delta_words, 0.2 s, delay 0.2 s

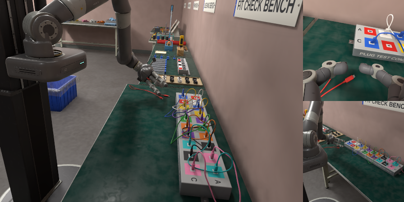R 99 443 1285, 83 55 -8, -3 -10 -99, 22, tips 0 -24 158, 30 125 157, 0 22 160, -30 124 157. Base. Camera 1280, 2 39 92, 100 -6 0

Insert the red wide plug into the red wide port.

R down 28 away 40 tipnear 2 cw 21 tipleft 1 close 1t500499500i500500500m500500500r500500500 B500500500
